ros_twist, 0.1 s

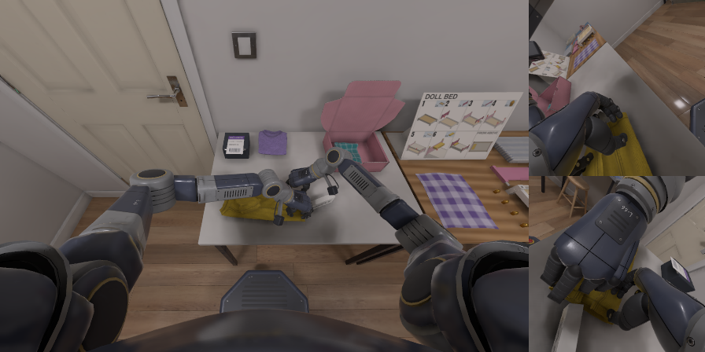R 472 -131 814, 0 0 -100, 1 100 0, 27, tips 15 26 124, 24 68 125, 6 68 125, -10 40 66, -21 39 60. L 374 -129 814, 0 0 -100, 1 100 0, 28, tips 15 -25 124, 24 -69 126, 6 -69 125, -10 -40 66, -21 -39 60. Base. Head 0 56. Camera 105 -1 1486, 56 0 -83, 0 -100 0

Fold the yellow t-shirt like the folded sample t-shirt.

right_twist: {linear: {x: 0.001, y: -0.003, z: -0.035}, angular: {x: 0.00, y: 0.00, z: 0.00}}
right_gripper: {position: 0.027}
right_thumb: {thumb_x: 0.000, thumb_y: 0.000, thumb_z: 0.000}
right_index: {index_x: 0.000, index_y: 0.000, index_z: 0.000}
right_middle: {middle_x: 0.000, middle_y: 0.000, middle_z: 0.000}
right_ring: {ring_x: 0.000, ring_y: 0.000, ring_z: 0.000}
right_little: {little_x: 0.000, little_y: 0.000, little_z: 0.000}
left_twist: {linear: {x: -0.002, y: 0.005, z: -0.029}, angular: {x: 0.00, y: 0.00, z: 0.00}}
left_gripper: {position: 0.028}
left_thumb: {thumb_x: 0.000, thumb_y: 0.000, thumb_z: 0.000}
left_index: {index_x: 0.000, index_y: 0.000, index_z: 0.000}
left_middle: {middle_x: 0.000, middle_y: 0.000, middle_z: 0.000}
left_ring: {ring_x: 0.000, ring_y: 0.000, ring_z: 0.000}
left_little: {little_x: 0.000, little_y: 0.000, little_z: 0.000}
cmd_vel: {linear: {x: 0.000, y: 0.000}, angular: {z: 0.00}}
head: {pan: 0.00, tilt: 0.00}
